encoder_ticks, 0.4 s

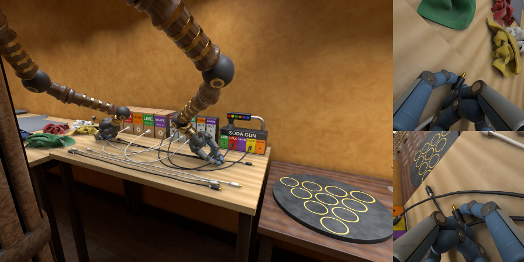R joints 30 59 -119 72 40 -104 -24, 623 -351 16, -3 -79 -61, 3 61 -79, 0, tips 0 21 147, 18 0 179, 0 -25 105, -19 -1 178. L joints 48 50 -107 74 16 -102 -45, 639 465 16, 0 77 -64, -1 64 77, 0, tips 0 -22 146, 17 0 179, 0 25 104, -17 0 179. Torso joints 525. Base. Camera -224 -607 429, 87 39 -29, 41 -91 1
2388,2716,698,2868,2505,868,1771,0,0,21,147,18,0,179,0,-25,105,-19,-1,178,2594,2617,826,2893,2229,889,1536,0,0,-22,146,17,0,179,0,25,104,-17,0,179,525,0,0,2048

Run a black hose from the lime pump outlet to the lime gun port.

2374,2711,695,2847,2503,864,1769,0,0,27,137,18,0,179,0,-25,112,-9,3,177,2565,2612,821,2857,2216,879,1546,0,0,-27,138,17,0,178,0,26,112,-19,1,180,524,0,0,2048
